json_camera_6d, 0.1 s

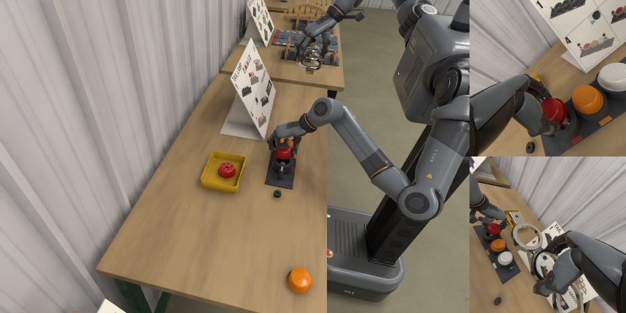R 285 -374 1063, -4 74 67, -98 11 -18, 70, tips 17 5 124, 28 91 125, 6 91 124, -14 43 56. L 173 -29 1025, -3 74 67, 96 21 -18, 46, tips 17 -14 124, 26 -77 125, 6 -76 125, -14 -43 56. Base. Camera 767, 3 -74 -68
{"right": {"position": [0.285, -0.374, 1.063], "rotation": [0.203, 0.667, -0.717, -0.978, 0.110, -0.175], "gripper": 0.070, "thumb": [0.017, 0.005, 0.124], "index": [0.028, 0.091, 0.125], "middle": [0.006, 0.091, 0.124], "ring": [-0.014, 0.043, 0.056]}, "left": {"position": [0.173, -0.029, 1.025], "rotation": [0.277, -0.642, 0.715, 0.960, 0.212, -0.182], "gripper": 0.046, "thumb": [0.017, -0.014, 0.124], "index": [0.026, -0.077, 0.125], "middle": [0.006, -0.076, 0.125], "ring": [-0.014, -0.043, 0.056]}, "base": [0.000, 0.000, 0.000]}

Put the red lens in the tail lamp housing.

{"right": {"position": [0.281, -0.374, 1.064], "rotation": [0.203, 0.666, -0.718, -0.978, 0.112, -0.173], "gripper": 0.055, "thumb": [0.018, 0.026, 0.123], "index": [0.027, 0.082, 0.126], "middle": [0.006, 0.081, 0.124], "ring": [-0.013, 0.043, 0.056]}, "left": {"position": [0.171, -0.028, 1.026], "rotation": [0.277, -0.642, 0.715, 0.960, 0.210, -0.183], "gripper": 0.031, "thumb": [0.018, -0.031, 0.122], "index": [0.025, -0.068, 0.124], "middle": [0.006, -0.069, 0.123], "ring": [-0.013, -0.042, 0.056]}, "base": [-0.011, 0.000, 0.000]}
